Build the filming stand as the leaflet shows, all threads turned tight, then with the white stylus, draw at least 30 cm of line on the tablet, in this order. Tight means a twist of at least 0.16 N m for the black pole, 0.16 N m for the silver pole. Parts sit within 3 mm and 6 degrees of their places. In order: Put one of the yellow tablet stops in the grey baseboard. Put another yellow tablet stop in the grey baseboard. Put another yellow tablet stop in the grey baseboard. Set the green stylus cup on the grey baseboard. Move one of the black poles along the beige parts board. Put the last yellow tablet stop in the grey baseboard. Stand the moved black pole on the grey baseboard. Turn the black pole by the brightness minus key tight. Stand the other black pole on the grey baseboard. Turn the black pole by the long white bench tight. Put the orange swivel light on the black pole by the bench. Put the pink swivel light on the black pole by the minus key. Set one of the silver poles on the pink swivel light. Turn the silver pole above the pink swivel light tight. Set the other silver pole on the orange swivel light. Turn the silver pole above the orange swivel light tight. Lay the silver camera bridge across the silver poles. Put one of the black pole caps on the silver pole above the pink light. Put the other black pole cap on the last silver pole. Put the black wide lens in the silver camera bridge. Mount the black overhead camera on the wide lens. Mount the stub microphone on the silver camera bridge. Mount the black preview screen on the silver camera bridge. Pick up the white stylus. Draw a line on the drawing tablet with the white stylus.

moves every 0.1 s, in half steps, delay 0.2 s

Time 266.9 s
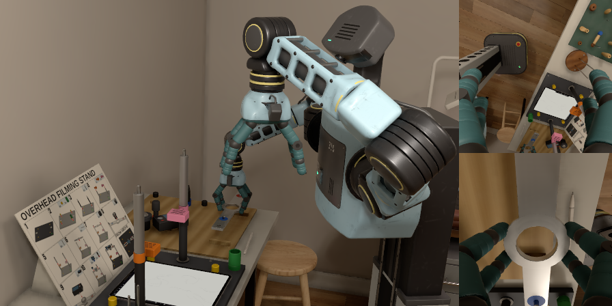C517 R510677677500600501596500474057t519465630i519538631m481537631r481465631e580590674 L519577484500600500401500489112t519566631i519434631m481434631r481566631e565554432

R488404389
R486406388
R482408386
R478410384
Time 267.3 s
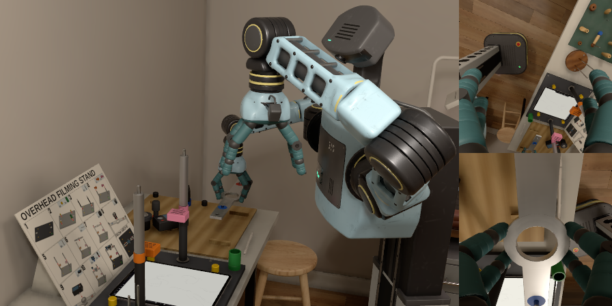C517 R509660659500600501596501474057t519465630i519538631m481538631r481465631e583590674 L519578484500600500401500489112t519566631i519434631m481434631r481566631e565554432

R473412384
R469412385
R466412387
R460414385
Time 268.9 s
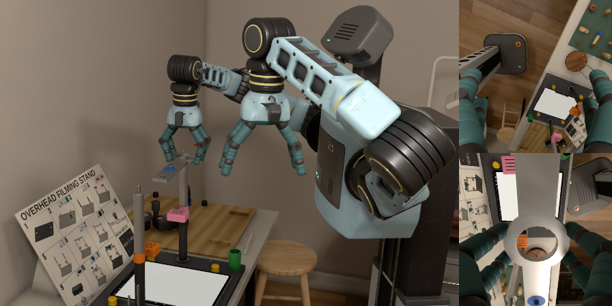C517 R477608588501600501596499474057t519465630i519538631m481537631r481465631e515574649 L519578483500600500401500489112t519566631i519434631m481434631r481566631e565554432

R501498502499500503500
hold
hold
R484498505
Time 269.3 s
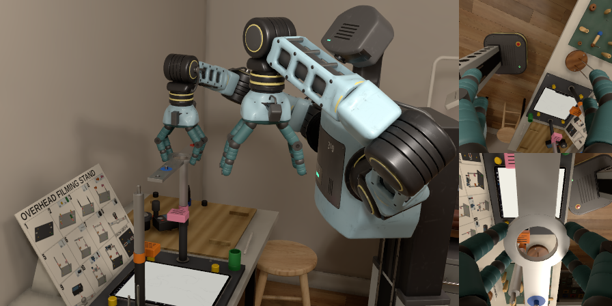C517 R475607585500600500597500474057t519465630i519538631m481537631r481465631e513573648 L519578483500600500401500489112t519566631i519434631m481434631r481566631e565554431

R464500511499500498500
R450504515
R447508517
R458512512498498501500
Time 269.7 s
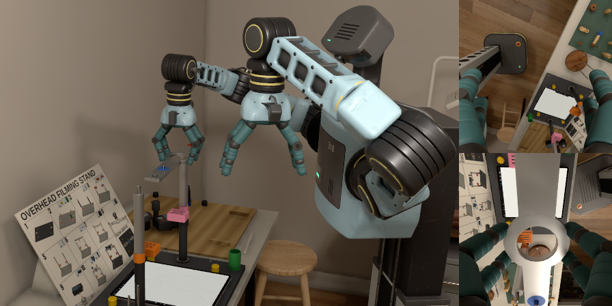C517 R472607586500600500597500474057t519465630i519538631m481537631r481465631e513573647 L519578483500600500401500489112t519566631i519434631m481434631r481566631e565554431

R472514508
R489514505
R497514502
R501518502
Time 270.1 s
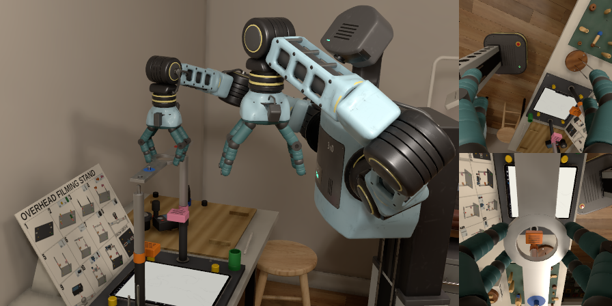C517 R464609588501600499597499475057t519465630i519538631m481537631r481465631e511575645 L519578483500600500401500489112t519566631i519434631m481434631r481566631e565554431

R503524501
R503530501
R503530501
R503520501
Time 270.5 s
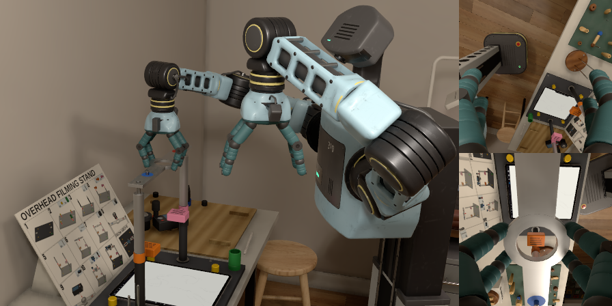C517 R463613588500600499597500475057t519465630i519538631m481537631r481465631e511576646 L519578483500600500401500489112t519566631i519434631m481434631r481566631e565554431

hold
hold
hold
hold
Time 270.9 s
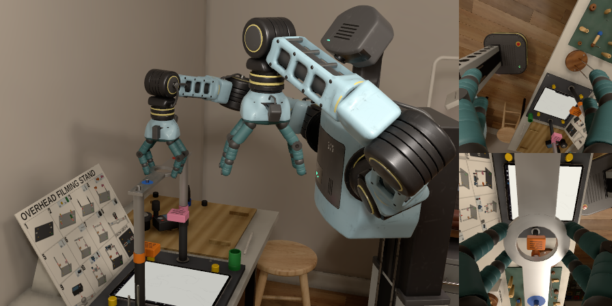C517 R463617588500600499597500475057t519465630i519538631m481537631r481465631e511578647 L519578483500600500401500489112t519566631i519434631m481434631r481566631e565554431

R503498501
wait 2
Rt500525493i500459486m500459486r500539486
Rt500501500i500501500m500499500r500501500
R502496503t500498500i500502500m500502500r500498500
R502492503t500496500i500504500m500504500r500496500
R503480501t500489500i500509500m500509500r500489500
R504464502500502500500t500486501i500512500m500512500r500486500
R505452516500504500500t500490501i500508500m500508500r500490500
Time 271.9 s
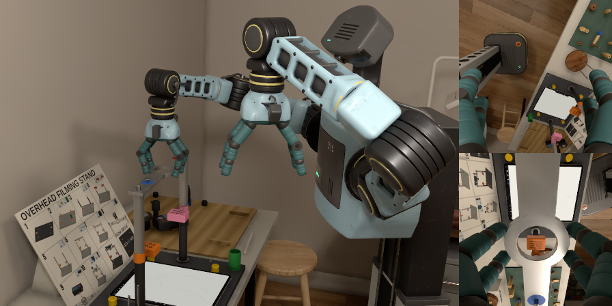C517 R463616589500600499597500475064t519461630i519542631m481541631r481461631e511578647 L519578483500600500401500489112t519566631i519434631m481434631r481566631e565554431

R509448537500510500500t500497500i500502500m500503500r500495500
R514452570500516500500r500499500
R517460598500522500500
R521472610502524499500e554498558
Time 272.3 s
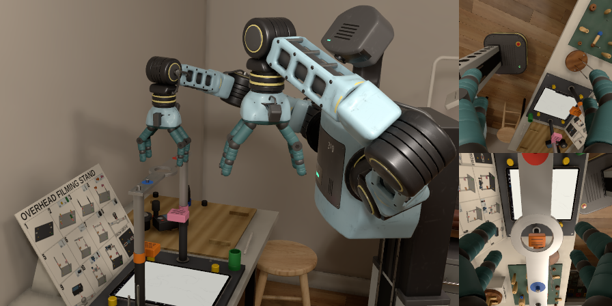C517 R464610591500600499596500472084t519450631i519551631m481550631r481451631e512575647 L519578483500600500401500489112t519566631i519434631m481434631r481566631e565554431

R519482609502522499500
R517492589502518499500
R512496563503512501500
R508498535
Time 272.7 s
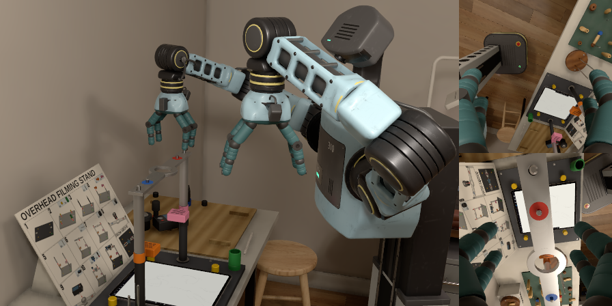C517 R467604611500600499591500458082t519451631i519549631m481550631r481451631e521575657 L519578484500600500401500489112t519566631i519434631m481434631r481566631e565554431

hold
R504498502500500500500
hold
R502500499
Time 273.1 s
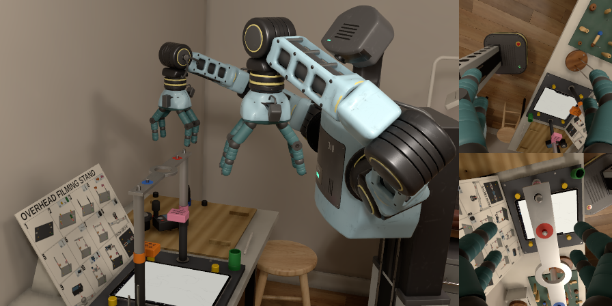C517 R468604617500600500589500455082t519451631i519549631m481550631r481451631e525576660 L519578483500600500401500489112t519566631i519434631m481434631r481566631e565554432

hold
B500495501
B500487504
B500478507
B500470509
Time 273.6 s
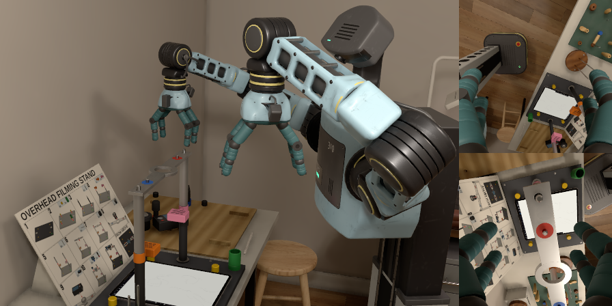C517 R468604617500600500589500455082t519451631i519549631m481550631r481451631e525576661 L519578484500600501401500489112t519566631i519434631m481434631r481566631e565554432

B500461511
B501454513
B501448515
B501443517
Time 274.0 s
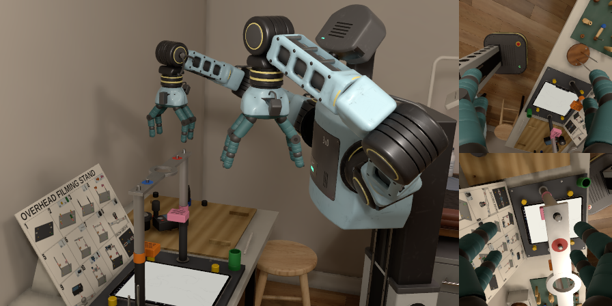C517 R465604628500600500591500458082t519451631i519549631m481550631r481451631e521576672 L519578496500600500401500486112t519566631i519434631m481434631r481566631e567554444

B501439518
B501437519
B501436519
B501436519
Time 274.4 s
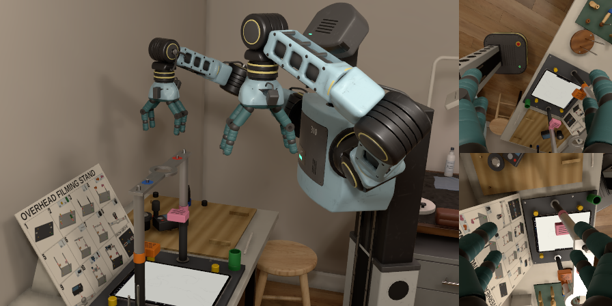C517 R457604646500600500593500463082t519451631i519549631m481550631r481451631e512576692 L519578517500600500402500481112t519566631i519434631m481434631r481566631e569554467

B501437518
B501440518
B501444517
B501449515
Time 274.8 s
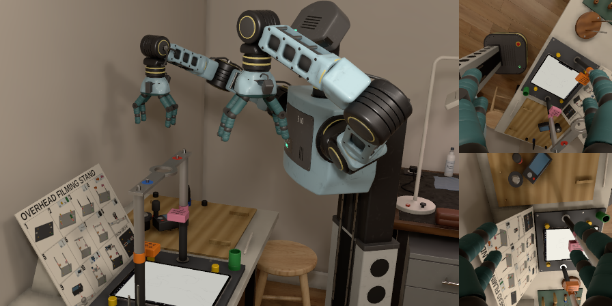C517 R448604666500600499595500468082t519451631i519549631m481550631r481451631e500576714 L517577541500600500403500476112t519566631i519434631m481434631r481566631e570554493

B500455513
B500462511
B500470509
B500479506
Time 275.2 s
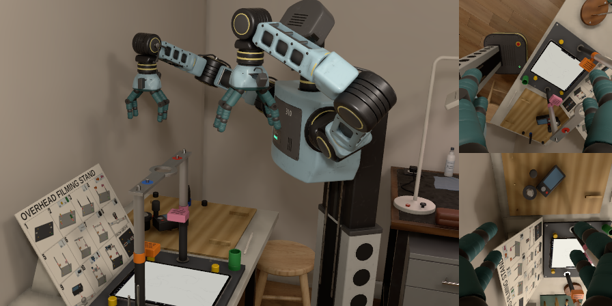C517 R440604681500600499596500472082t519451631i519549631m481550631r481451631e490576732 L514577559500600500404500471112t519566631i519434631m481434631r481566631e570554514

B500488504
hold
hold
hold
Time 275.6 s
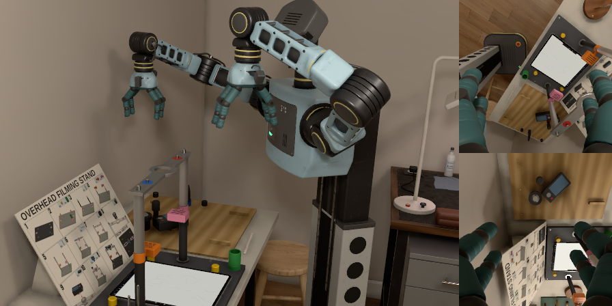C517 R438604686500600499596500474082t519451631i519549631m481550631r481451631e485576740 L513577566500600500405500470112t519566631i519434631m481434631r481566631e570555523

hold
hold
R502518518t500504500i500497500m500497500r500503500
R500538531t500513500i500489500m500489500r500511500
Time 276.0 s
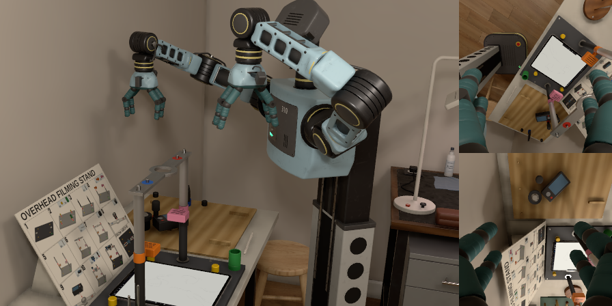C517 R438604685500600500596500474082t519451631i519549631m481550631r481451631e485576740 L514578565500600500405500470112t519566631i519434631m481434631r481566631e570554524

R502566551i500489500m500489500r500511500
R503588567t500512500i500489500m500489500r500511500
R501604580t500511500i500489500m500489500r500511500
R503610586t500505500i500489500m500489500r500511500
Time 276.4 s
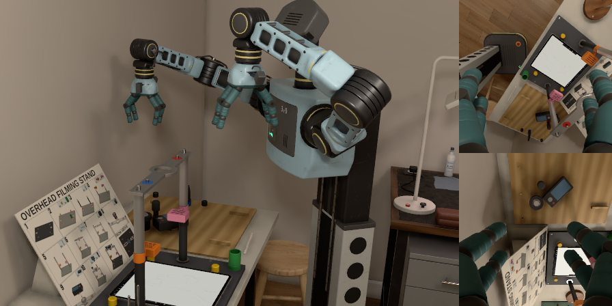C517 R438612691500600500596500474062t519463631i519541631m481541631r481459631e488579743 L514578565500600500405500470112t519566631i519434631m481434631r481566631e570554524

R501612587500502500500t500505500i500495500m500495500r500505500
R501612587i500495500m500495500r500505500
R503612586t500505500i500494499m500494499r500506499
R503612586t500513497i500480495m500480495r500520495
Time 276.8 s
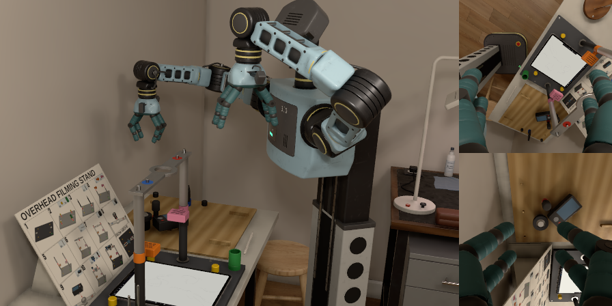C517 R438631706500600499596500473045t519470631i519531631m481532632r481469631e497586752 L514577565500600500405500470112t519566631i519434631m481434631r481566631e570554524

R503612586t499500500i500499500m500498500r500501500
R501612587
R501612587501502502500
R501612587
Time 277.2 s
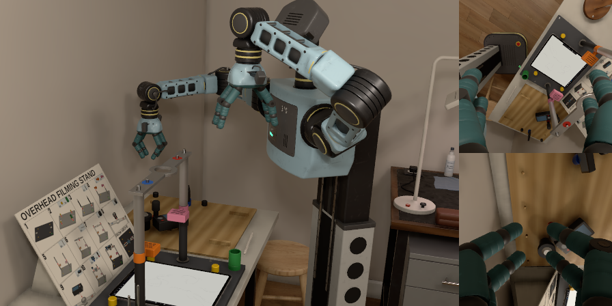C517 R438649720500600499596499473025t519479630i519520629m481520629r481480629e505589757 L514578565500600500405500470112t519566631i519434631m481434631r481566631e570554524

R500612585m500502500
R502610584t501500500
R501608583
R502600577501502502500
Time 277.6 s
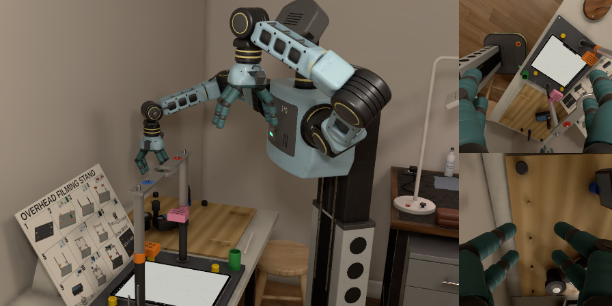C517 R438671737501600499596499472040t518472631i519528631m481527631r481472631e507591758 L514578565500600500405500470112t519566631i519434631m481434631r481566631e570554524

R500582564
R500558545
R499532524
R501512509
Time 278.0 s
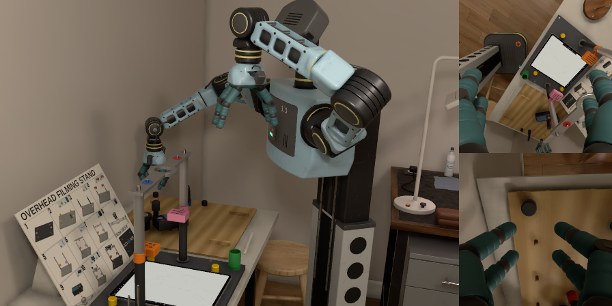C517 R438688750501600499596499472040t519472631i519528631m481528631r481472631e504594756 L514578565500600500405500470112t519566631i519434631m481434631r481566631e570554524

hold
hold
R502498499
hold
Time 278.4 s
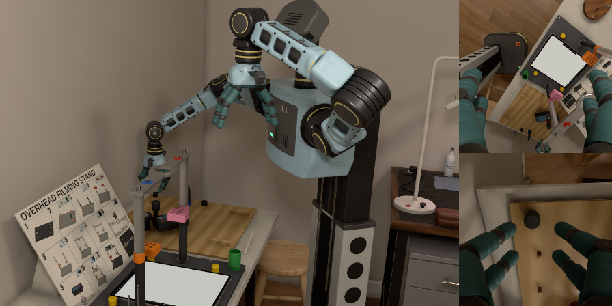C517 R438691752500600499596500471040t519472631i519528631m481528631r481472631e503595756 L514578565500600500405500470112t519566631i519434631m481434631r481566631e570554524

hold
R501498497
hold
R502498496
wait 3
